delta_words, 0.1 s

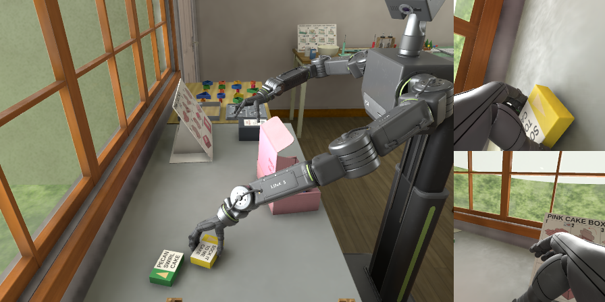R 76 510 1232, -22 74 -63, -95 -31 -3, 81, tips 13 -10 103, 17 89 104, 3 89 105, -11 90 103, -24 88 86. L -71 679 661, -16 91 -39, 92 -1 -39, 56, tips 13 -2 105, 18 -71 105, 3 -71 105, -10 -71 102, -23 -68 92. Base. Camera 706, -1 48 88, 100 2 0

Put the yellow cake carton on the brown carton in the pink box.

R right 0 tipaway 0t500500500i500500500l500501499 L right 9 up 43 away 3 cw 2 close 15t499487500i500508500m500504500r500503500l500500500 B500500500
